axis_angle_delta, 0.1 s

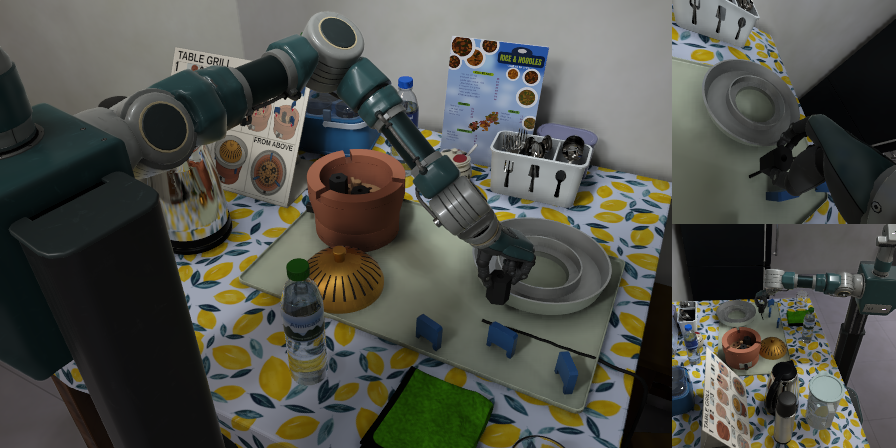R -261 -595 112, -1 0 -100, -54 -84 0, 31, tips 15 23 124, 23 70 125, 6 70 125, -10 40 60, -21 40 54. Base. Camera -560 183 845, 53 -60 -60, -77 -63 -4

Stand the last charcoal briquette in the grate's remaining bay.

position: 4.6 -1.4 2.2; rotation: 0.02 -0.02 1.00 17.5; gripper: 1.6; thumb: 0.1 1.5 -0.4; index: -0.1 -0.8 -0.2; middle: 0.0 -0.8 -0.3; ring: 0.0 0.1 -0.3; little: 0.0 0.1 -0.2
base: 0.0 0.0 0.0
